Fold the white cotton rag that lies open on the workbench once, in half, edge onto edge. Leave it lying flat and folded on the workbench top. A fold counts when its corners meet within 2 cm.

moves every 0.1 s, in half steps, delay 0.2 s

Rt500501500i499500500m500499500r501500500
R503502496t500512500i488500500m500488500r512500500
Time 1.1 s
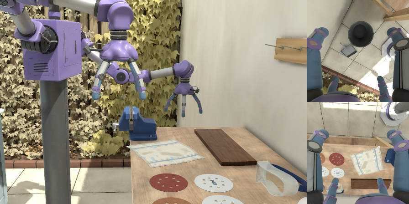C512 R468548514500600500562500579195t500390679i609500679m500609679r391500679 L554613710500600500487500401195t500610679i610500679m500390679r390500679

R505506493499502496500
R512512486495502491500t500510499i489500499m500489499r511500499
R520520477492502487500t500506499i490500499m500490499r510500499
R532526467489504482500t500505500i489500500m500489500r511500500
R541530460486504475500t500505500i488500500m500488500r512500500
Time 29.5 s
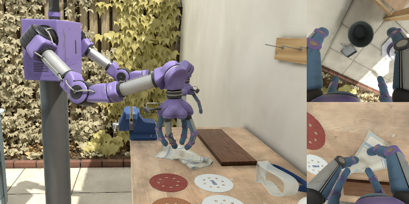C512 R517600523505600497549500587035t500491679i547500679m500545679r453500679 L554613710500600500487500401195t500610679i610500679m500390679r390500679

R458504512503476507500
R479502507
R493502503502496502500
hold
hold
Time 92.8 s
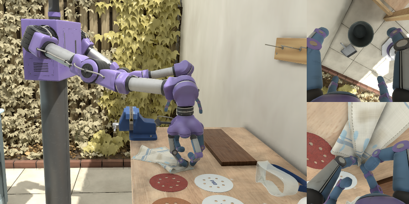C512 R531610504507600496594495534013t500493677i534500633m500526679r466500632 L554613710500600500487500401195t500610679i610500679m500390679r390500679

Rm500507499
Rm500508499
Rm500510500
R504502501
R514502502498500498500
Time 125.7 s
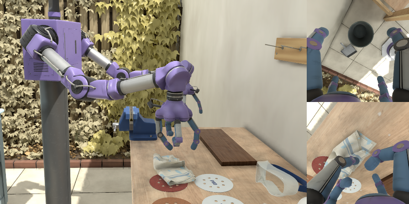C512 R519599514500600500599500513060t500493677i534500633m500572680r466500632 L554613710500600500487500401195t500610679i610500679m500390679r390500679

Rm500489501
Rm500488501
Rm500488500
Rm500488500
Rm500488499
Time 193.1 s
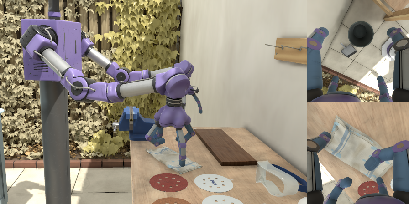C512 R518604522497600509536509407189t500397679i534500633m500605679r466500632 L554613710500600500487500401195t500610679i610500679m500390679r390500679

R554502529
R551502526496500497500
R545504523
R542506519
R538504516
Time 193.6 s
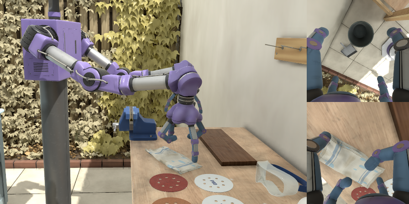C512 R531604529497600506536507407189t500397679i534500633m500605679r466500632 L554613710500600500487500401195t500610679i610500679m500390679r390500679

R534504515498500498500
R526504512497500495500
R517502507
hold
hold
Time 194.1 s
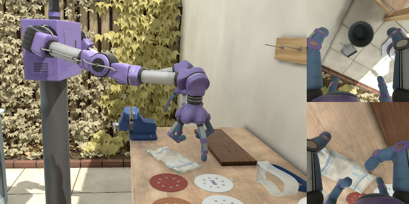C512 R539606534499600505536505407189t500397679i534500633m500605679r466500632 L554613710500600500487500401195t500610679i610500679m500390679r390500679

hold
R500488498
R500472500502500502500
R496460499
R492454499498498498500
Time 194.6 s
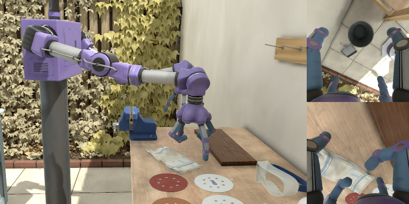C512 R540604533499600505536505407189t500397679i534500633m500605679r466500632 L554613710500600500487500401195t500610679i610500679m500390679r390500679

R477458494496490497500
R462460494496482499500
R455460493496478499500
R451460492496476501500
R453464491496478501500
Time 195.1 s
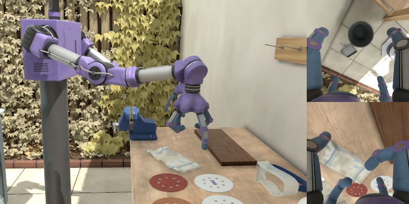C512 R535593532500600503544502410189t500397679i534500633m500605679r466500632 L554613710500600500487500401195t500610679i610500679m500390679r390500679

R464472494498482502500
R476484496500488502500
R488492498
hold
R500500500
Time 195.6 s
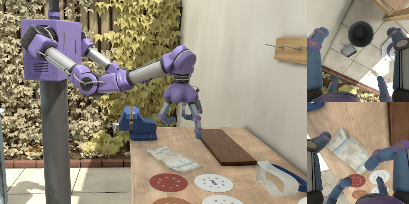C512 R526585530501600500557499418189t500397679i534500633m500605679r466500632 L554613710500600500487500401195t500610679i610500679m500390679r390500679

hold
hold
Rt500499500i502500507r498500507
Rt500497500i516500530m500502500r484500530
Rt500496500i547500545m500504500r454500545
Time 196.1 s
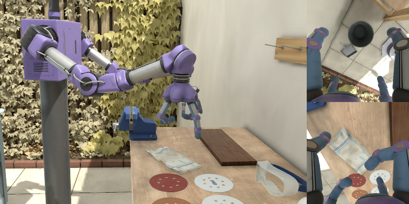C512 R526585530500600500557500418189t500396679i534500634m500605679r465500634 L554613710500600500487500401195t500610679i610500679m500390679r390500679

Rt500495500i567500535m500504500r434500536
Ri552500515
Ri527500501m500501500
Ri513500498r487500498
hold
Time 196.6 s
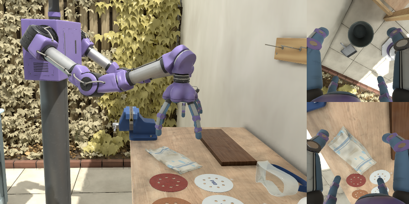C512 R526585530500600500557500418195t500390679i603500680m500610679r398500680 L554613710500600500487500401195t500610679i610500679m500390679r390500679

hold
hold
hold
hold
hold
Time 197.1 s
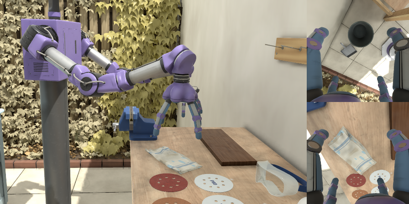C512 R526585530500600500557500418195t500390679i610500679m500610679r390500679 L554613710500600500487500401195t500610679i610500679m500390679r390500679

hold
hold
hold
hold
hold
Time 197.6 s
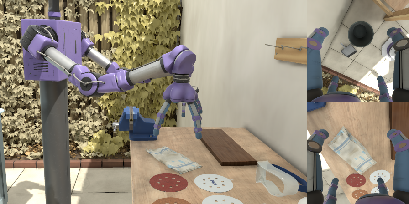C512 R526585530500600500557500418195t500390679i610500679m500610679r390500679 L554613710500600500487500401195t500610679i610500679m500390679r390500679

done
